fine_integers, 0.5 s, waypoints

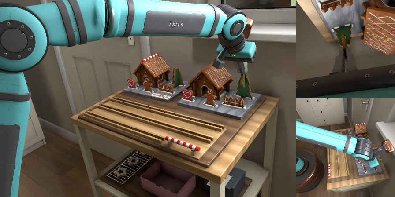R 954 -22 144, 53 16 -83, -29 96 0, 6. Camera 238 -586 482, 46 78 -42, 83 -55 -13
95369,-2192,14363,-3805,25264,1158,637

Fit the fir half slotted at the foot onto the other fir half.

95347,-2142,9254,-3801,25267,1159,364
